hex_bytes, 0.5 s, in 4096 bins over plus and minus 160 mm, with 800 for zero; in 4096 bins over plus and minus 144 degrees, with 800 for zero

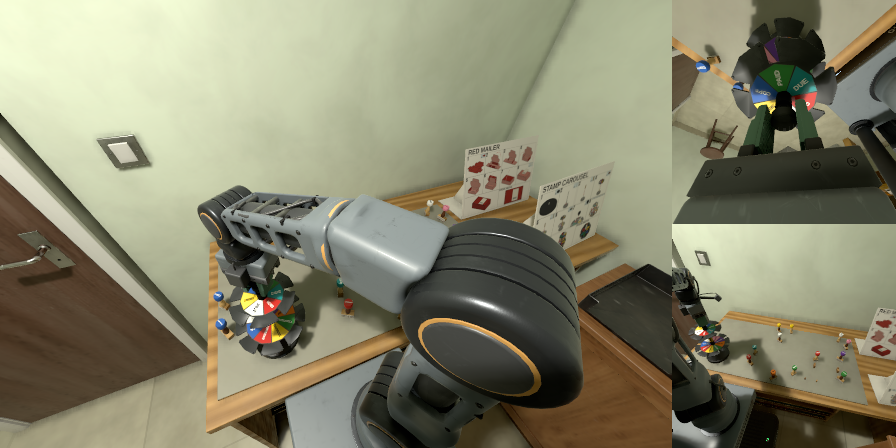R -164 415 280, -1 100 0, 96 1 -27, 29. Base. Camera 674, 0 66 75, 100 0 0

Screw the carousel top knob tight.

7FF7FF8007FE8079C8B9F800800800
